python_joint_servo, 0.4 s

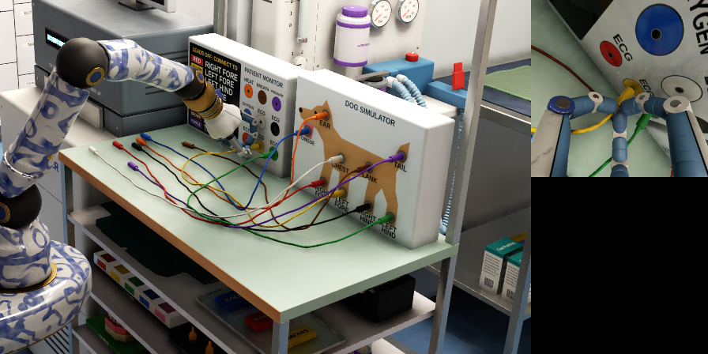R joints 53 23 64 106 -56 29 107, 637 -20 59, 67 -4 -74, 31 -89 33, 5, tips 0 -11 133, 8 5 131, -9 6 134. Torso joints 369. Base. Camera -543 -1580 842, 57 72 -40, 80 -60 5
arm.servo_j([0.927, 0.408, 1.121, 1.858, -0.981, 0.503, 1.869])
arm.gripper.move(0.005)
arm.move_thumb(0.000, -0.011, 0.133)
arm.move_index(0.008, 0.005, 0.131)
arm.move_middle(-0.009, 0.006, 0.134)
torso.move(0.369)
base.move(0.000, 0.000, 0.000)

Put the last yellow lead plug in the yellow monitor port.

arm.servo_j([0.935, 0.385, 1.108, 1.887, -1.002, 0.448, 1.895])
arm.gripper.move(0.008)
arm.move_thumb(0.000, -0.013, 0.133)
arm.move_index(0.010, 0.006, 0.131)
arm.move_middle(-0.010, 0.007, 0.134)
